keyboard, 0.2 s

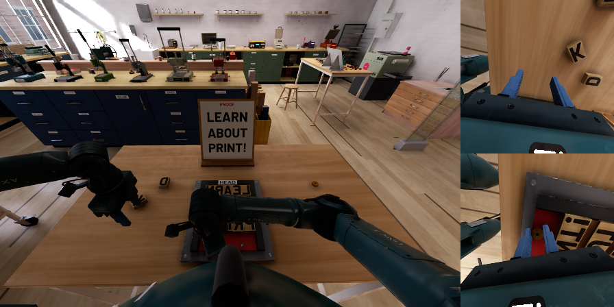R -52 497 173, 0 100 0, -42 0 91, 23. L -294 425 237, 0 100 0, -2 0 100, 55. Base. Head 0 40. Camera 533, 0 64 76, 100 0 0

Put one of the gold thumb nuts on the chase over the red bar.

R> e1 x6
